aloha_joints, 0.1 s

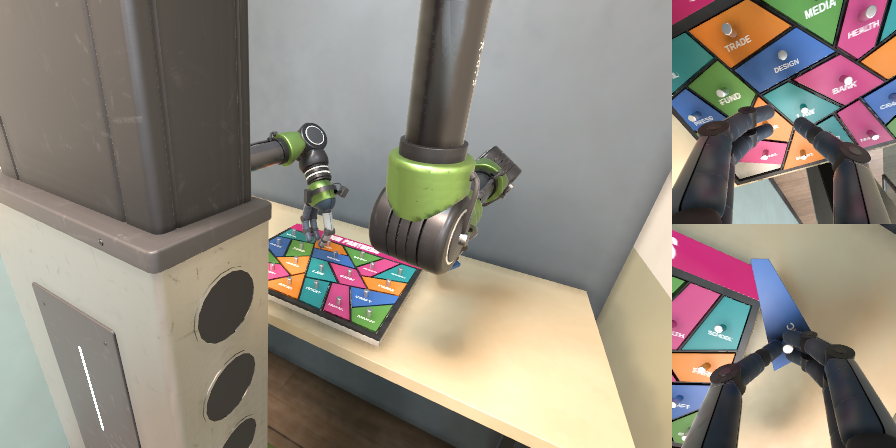R joints 10 -2 101 35 -107 57, 473 -224 902, 26 -1 -97, 43 -89 13, 0, tips 0 -9 145, 12 8 147, -12 8 147. L joints -16 -7 106 41 -104 87, 371 65 899, 0 0 -100, -46 -89 0, 21, tips 0 20 145, 12 -19 146, -12 -19 147. Torso joints 744. Base. Camera -284 -296 1267, 83 40 -40, 46 -88 8
[-0.279, -0.126, 1.844, 0.709, -1.810, 1.516, 0.17, 0.000, 0.020, 0.145, 0.012, -0.019, 0.146, -0.012, -0.019, 0.147, 0.172, -0.035, 1.766, 0.604, -1.875, 0.995, 0.00, 0.000, -0.009, 0.145, 0.012, 0.008, 0.147, -0.012, 0.008, 0.147, 0.744, 0.000, 0.000, 0.000]

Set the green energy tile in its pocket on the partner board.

[-0.031, -0.100, 1.819, 0.698, -1.743, 1.595, 0.17, 0.000, 0.020, 0.145, 0.012, -0.019, 0.146, -0.012, -0.019, 0.147, -0.023, -0.174, 1.947, 0.438, -1.901, 0.584, 0.00, 0.000, -0.005, 0.144, 0.012, 0.005, 0.145, -0.012, 0.005, 0.146, 0.744, 0.000, 0.000, 0.000]
